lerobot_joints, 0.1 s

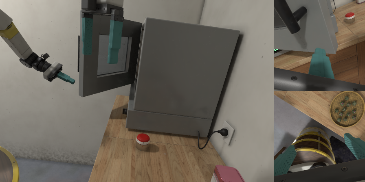R joints -4 1 -2 80 -9 100 0, 463 -219 447, 0 0 -100, 0 -100 0, 110. L joints 27 28 -15 105 77 73 10, 635 295 199, 62 -70 -36, -76 -40 -52, 0. Camera 208 -607 515, 70 64 -33, 70 -70 13
{"right_j1.pos": -3.8, "right_j2.pos": 0.6, "right_j3.pos": -1.9, "right_j4.pos": 79.7, "right_j5.pos": -9.3, "right_j6.pos": 99.8, "right_j7.pos": 0.3, "right_grip.pos": 100, "left_j1.pos": 26.5, "left_j2.pos": 28.4, "left_j3.pos": -15.0, "left_j4.pos": 105.5, "left_j5.pos": 77.3, "left_j6.pos": 73.1, "left_j7.pos": 9.6, "left_grip.pos": 0}

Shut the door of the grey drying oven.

{"right_j1.pos": -3.8, "right_j2.pos": 0.6, "right_j3.pos": -1.9, "right_j4.pos": 79.7, "right_j5.pos": -9.3, "right_j6.pos": 99.8, "right_j7.pos": 0.3, "right_grip.pos": 100, "left_j1.pos": 25.6, "left_j2.pos": 29.0, "left_j3.pos": -13.3, "left_j4.pos": 108.3, "left_j5.pos": 83.9, "left_j6.pos": 70.1, "left_j7.pos": 9.6, "left_grip.pos": 0}
